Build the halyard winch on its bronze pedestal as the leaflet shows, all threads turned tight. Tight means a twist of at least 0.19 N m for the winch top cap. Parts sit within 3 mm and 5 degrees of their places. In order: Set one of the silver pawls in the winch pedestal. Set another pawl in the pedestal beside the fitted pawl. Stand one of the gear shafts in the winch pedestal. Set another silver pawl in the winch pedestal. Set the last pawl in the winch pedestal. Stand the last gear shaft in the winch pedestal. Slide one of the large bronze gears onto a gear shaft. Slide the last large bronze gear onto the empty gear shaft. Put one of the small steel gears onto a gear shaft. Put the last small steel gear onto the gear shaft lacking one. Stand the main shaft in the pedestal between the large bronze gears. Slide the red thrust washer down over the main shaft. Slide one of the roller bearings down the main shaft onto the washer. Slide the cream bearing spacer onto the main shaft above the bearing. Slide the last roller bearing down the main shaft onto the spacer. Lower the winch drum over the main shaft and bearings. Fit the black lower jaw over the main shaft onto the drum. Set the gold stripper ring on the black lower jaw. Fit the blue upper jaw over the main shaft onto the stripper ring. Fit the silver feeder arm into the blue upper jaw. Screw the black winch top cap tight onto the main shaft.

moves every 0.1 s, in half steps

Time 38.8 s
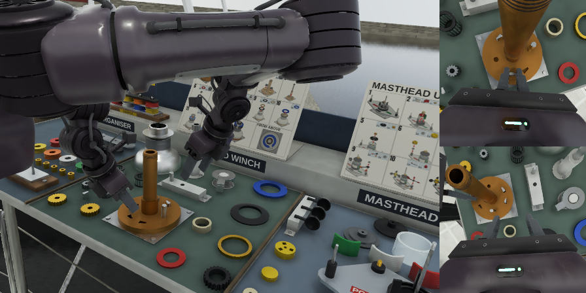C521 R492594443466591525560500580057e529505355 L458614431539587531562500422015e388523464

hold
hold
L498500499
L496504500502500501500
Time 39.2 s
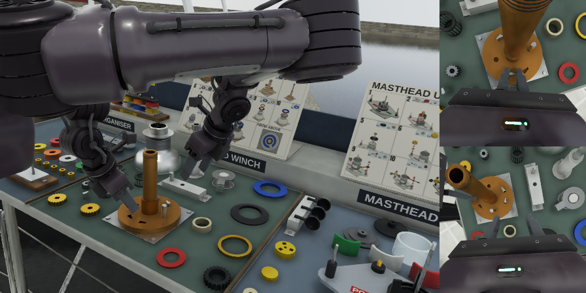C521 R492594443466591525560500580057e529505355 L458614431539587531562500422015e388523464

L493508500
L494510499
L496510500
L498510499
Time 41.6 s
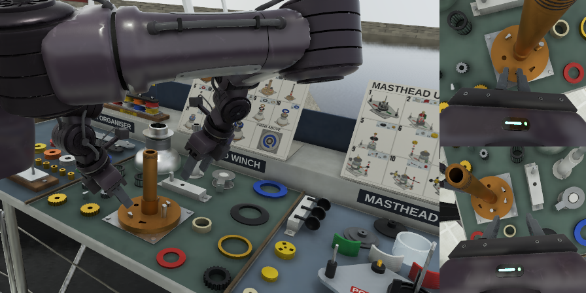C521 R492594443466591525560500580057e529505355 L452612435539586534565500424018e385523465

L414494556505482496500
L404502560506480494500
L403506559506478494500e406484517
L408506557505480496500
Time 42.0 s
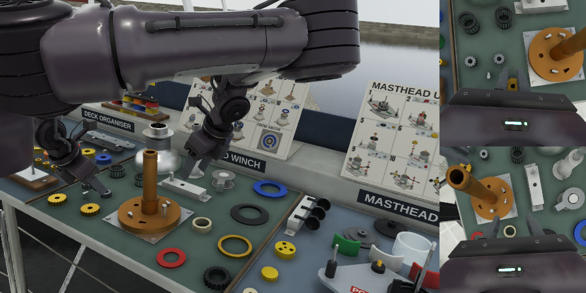C521 R492594443466591525560500580057e529505355 L432613448536583543576500435018e365520470

L419506550505482496500
L437504540505486496500
L467502520
L491500504502498501500
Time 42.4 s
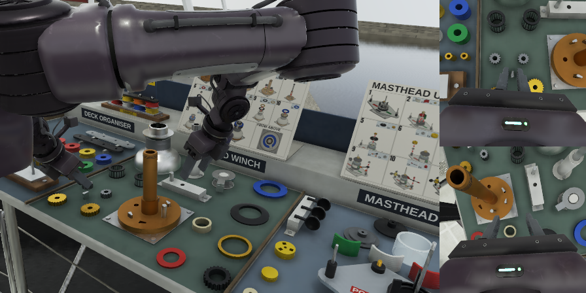C521 R492594443466591525560500580057e529505355 L421614455534581548581500442018e349516470

hold
hold
hold
L499506497
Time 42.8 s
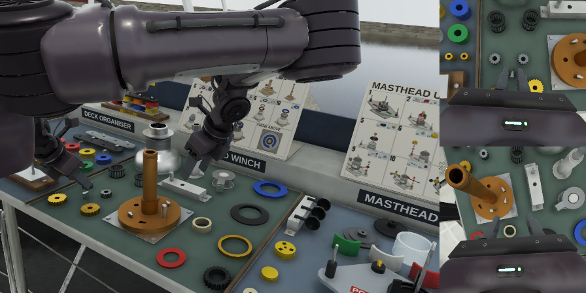C521 R492594443466591525560500580057e529505355 L421614455534581548581501442018e350517470

L499512497498500499500
L499518497
L499522497e498512499
L499522497e494518499
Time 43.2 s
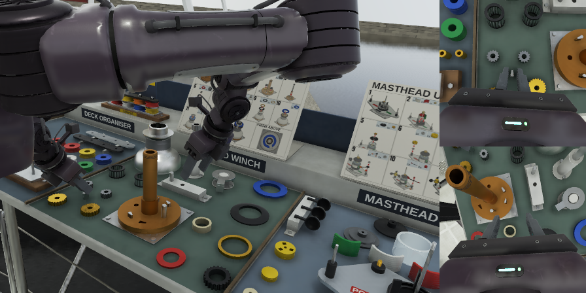C521 R492594443466591525560500580057e529505355 L421619455534581548581500442018e350519470

L498516499501500498482e494512499
L498508499
L498502499
hold
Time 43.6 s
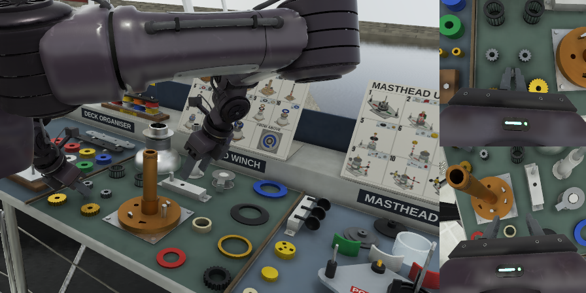C521 R492594443466591525560500580057e529505355 L421620455534581548581500442007e350520470

hold
hold
L498496499
L499478497
L503460495500502500500
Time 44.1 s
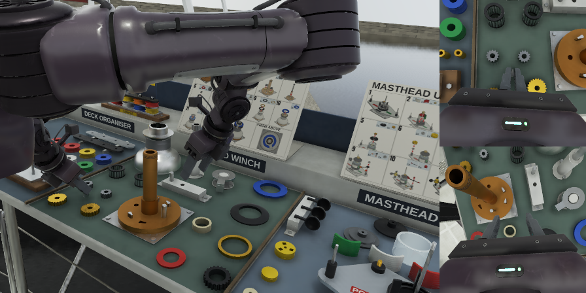C521 R492594443466591525560500580057e529505355 L422617454535581548581500442007e349520470

L520458482500514500500
L544466465499530502500
L563474452499542502500
L575480444500548500500
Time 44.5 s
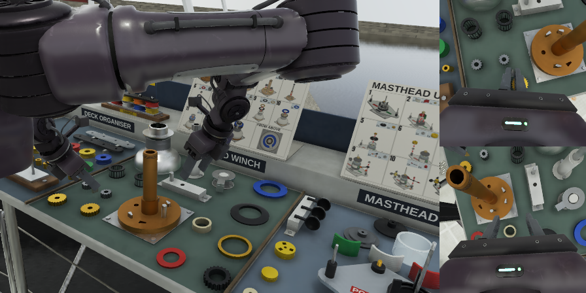C521 R492594443466591525560500580057e529505355 L432611447544581538564500424007e352517470

L580482440501552498500e549474503
L581484438498554499500e551472500
L579490437498556499500e551480500
L577494441498556499500
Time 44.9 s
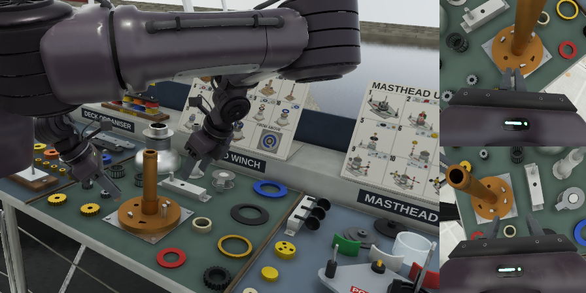C521 R492594443466591525560500580057e529505355 L450608433556581516528500404007e364512470

L571502447498554499500
L566510455501550498500
L554522472501544498500
L540528487499536497500
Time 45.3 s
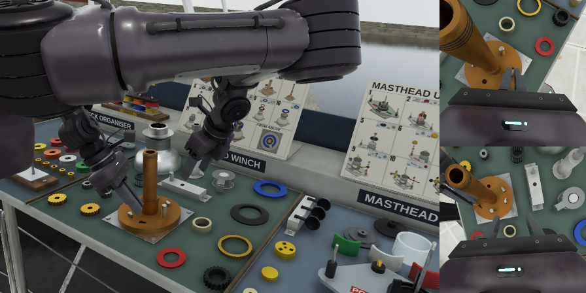C521 R492594443466591525560500580057e529505355 L464612425558581496492501400007e374512469

L519520495498520499500
hold
hold
hold
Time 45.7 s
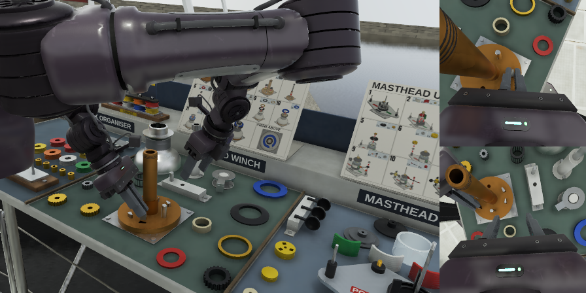C521 R492594443466591525560500580057e529505355 L466614425558581492487500401007e376513469

L498498499
hold
L497500501
hold
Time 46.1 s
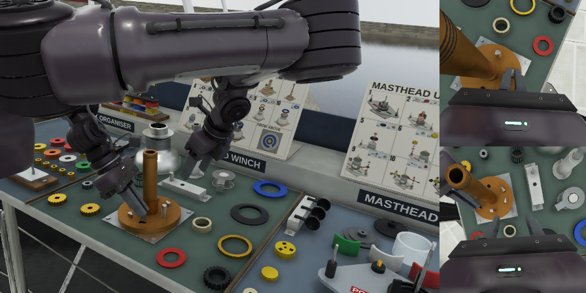C521 R492594443466591525560500580057e529505355 L466614425558581492487500401007e376513469

hold
L497498501
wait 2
L498502499500502500500
L497506498500506500500
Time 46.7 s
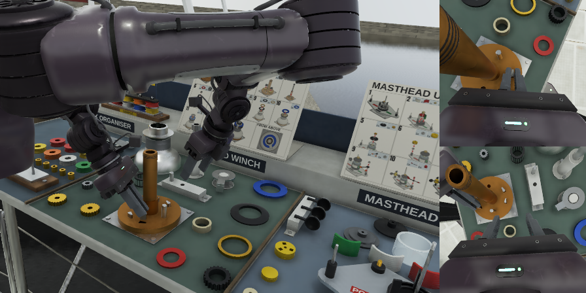C521 R492594443466591525560500580057e529505355 L466614425558581492487500401007e376514469

L497508498501508498500
L497510501501506498500
L496510500
L497510498e495518501
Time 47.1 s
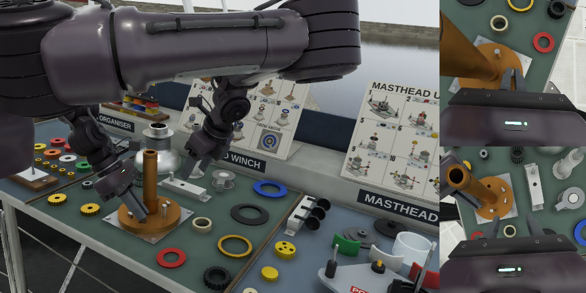C521 R492594443466591525560500580057e529505355 L466616425558581490482500402007e376515469

L498512499e493526500
L497510501e493522500
L497506498
hold
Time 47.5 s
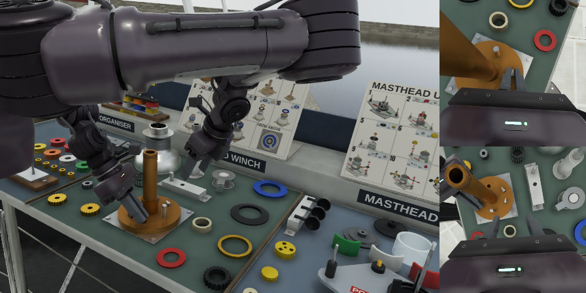C521 R492594443466591525560500580057e529505355 L466618425558581490482500402007e374519469

L498500499
hold
L498500499500500500510
L498500499500500500508
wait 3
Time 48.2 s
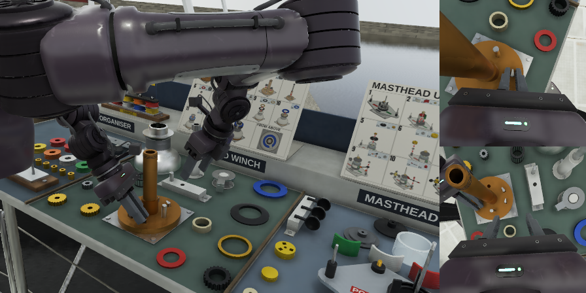C521 R492594443466591525560500580057e529505355 L466619425558581490482500402017e374519469

hold
hold
L496482500
L494460499500500500509
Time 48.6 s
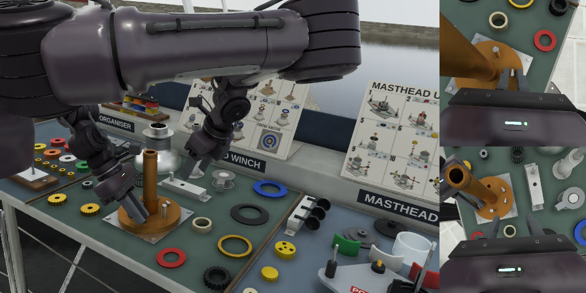C521 R492594443466591525560500580057e529505355 L466617425558581490482500402015e374518469

L474454501500498500500
L449460504500496500500
L443470526500496500500
L456478555
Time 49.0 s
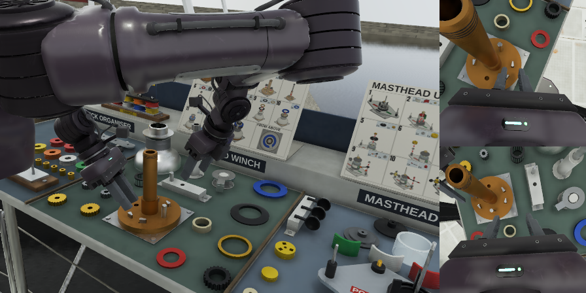C521 R492594443466591525560500580057e529505355 L457609428558581491485500401024e363512470

L483488583499498502500
L510494601500498504500e472496500
L533496613501498505500e497504501
L547496616501498505500e525502501
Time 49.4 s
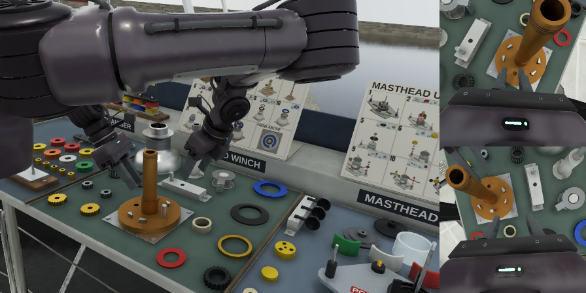C521 R492594443466591525560500580057e529505355 L458607449556582492486500401024e357510471

L557496612501498505500e549498499
L561500606e565500496
L560498596501498503500e566506495
L552498582501498503500
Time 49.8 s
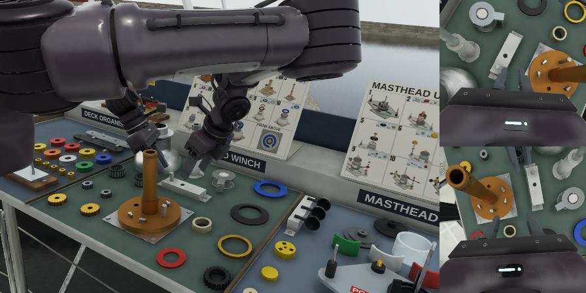C521 R492594443466591525560500580057e529504355 L472607473553584493487500401024e369510470

L530500548
L509498517
hold
hold
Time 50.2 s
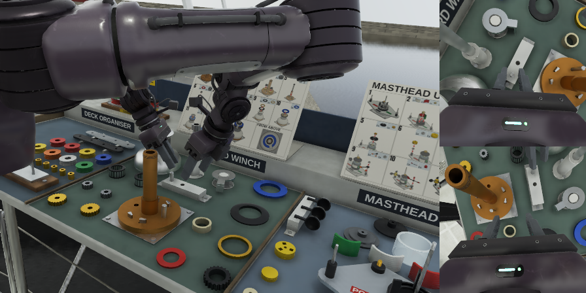C521 R492594443466591525560500580057e529504355 L476607480553585493487500401024e374511469

hold
L498498499
L498502499
L498508499502498501500
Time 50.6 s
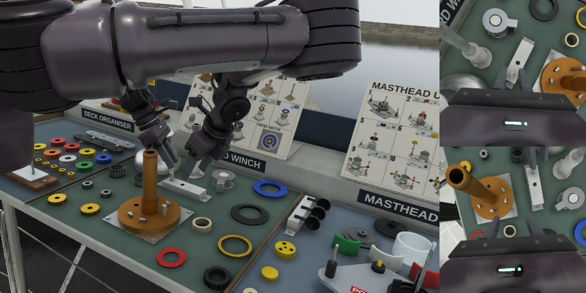C521 R492594443466591525560500580057e529504355 L476607480553585493488500401024e374511469

L498518499
L498526499
L497528498
L497526498
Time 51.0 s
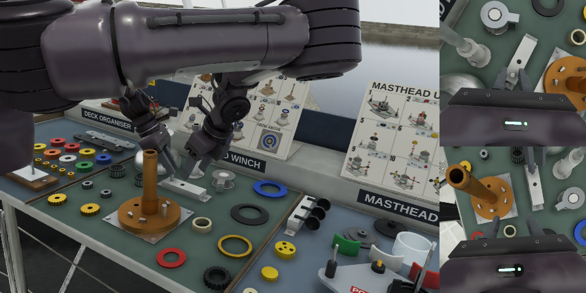C521 R492594443466591525560500580057e529504355 L476613480552585494488500401024e375515469

L498518499
L498508499
L497500498
hold
